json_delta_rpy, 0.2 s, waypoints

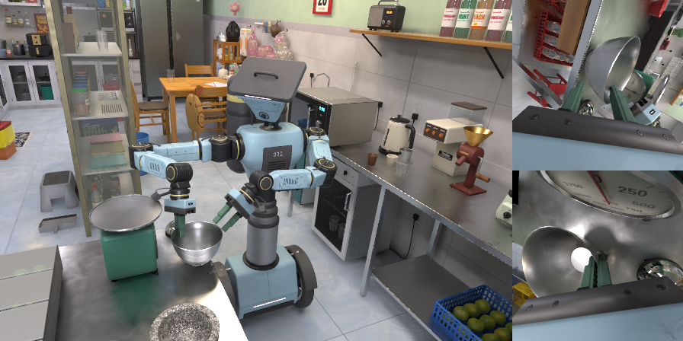R 373 -489 78, 35 -10 -93, -84 -48 -26, 3. L 394 -350 100, 17 -77 -61, 14 -59 79, 47. Camera 1404 -670 780, -84 37 -41, 38 92 4

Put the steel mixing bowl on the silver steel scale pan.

{"right": {"position": {"x": -13.3, "y": 2.0, "z": -2.0}, "rotation": {"roll": -0.2, "pitch": 0.6, "yaw": 1.5}, "grip": 0.00}, "left": {"position": {"x": 3.0, "y": -13.1, "z": -10.2}, "grip": 0.39}}
